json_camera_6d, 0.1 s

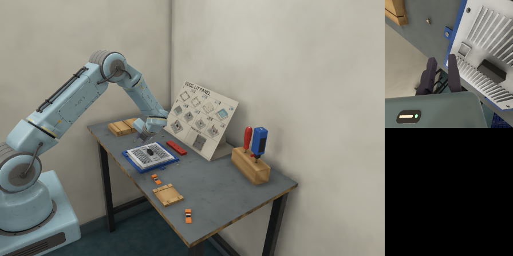R -233 58 1293, -45 52 73, 74 67 -2, 22. Base. Camera 1481, 4 -90 -43
{"arm": {"position": [-0.233, 0.058, 1.293], "rotation": [0.499, -0.528, 0.688, 0.740, 0.672, -0.021], "gripper": 0.022}, "base": [0.000, 0.000, 0.000]}

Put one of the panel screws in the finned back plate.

{"arm": {"position": [-0.246, 0.053, 1.310], "rotation": [0.478, -0.438, 0.761, 0.750, 0.655, -0.095], "gripper": 0.022}, "base": [0.000, 0.000, 0.000]}
